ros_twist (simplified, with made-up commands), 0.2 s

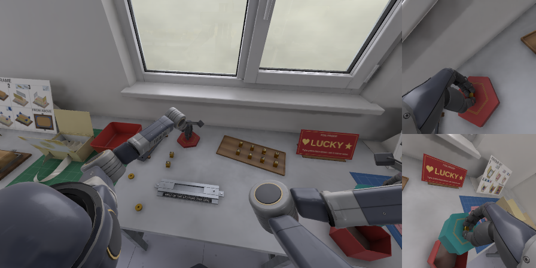R 493 -356 186, 3 -2 -100, 89 -45 3, 6, tips 15 36 124, 24 57 125, 7 57 125, -11 42 58, -22 41 52. L 649 345 30, 0 0 -100, -97 -23 0, 6, tips 15 -35 124, 24 -56 126, 6 -55 126, -10 -42 57, -22 -41 53. Base. Camera 111 34 605, 68 30 -67, 40 -92 0

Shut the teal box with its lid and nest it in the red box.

right_twist: {linear: {x: -0.174, y: -0.017, z: 0.003}, angular: {x: -0.02, y: -0.04, z: -0.11}}
right_gripper: {position: 0.000}
right_thumb: {thumb_x: 0.000, thumb_y: 0.000, thumb_z: 0.000}
right_index: {index_x: 0.000, index_y: 0.000, index_z: 0.000}
right_middle: {middle_x: 0.000, middle_y: 0.000, middle_z: 0.000}
right_ring: {ring_x: 0.000, ring_y: 0.000, ring_z: 0.000}
right_little: {little_x: 0.000, little_y: 0.000, little_z: 0.000}
left_twist: {linear: {x: 0.000, y: 0.000, z: 0.000}, angular: {x: 0.00, y: 0.00, z: 0.00}}
left_gripper: {position: 0.000}
left_thumb: {thumb_x: 0.000, thumb_y: 0.000, thumb_z: 0.000}
left_index: {index_x: 0.000, index_y: 0.000, index_z: 0.000}
left_middle: {middle_x: 0.000, middle_y: 0.000, middle_z: 0.000}
left_ring: {ring_x: 0.000, ring_y: 0.000, ring_z: 0.000}
left_little: {little_x: 0.000, little_y: 0.000, little_z: 0.000}
cmd_vel: {linear: {x: 0.000, y: 0.000}, angular: {z: 0.00}}
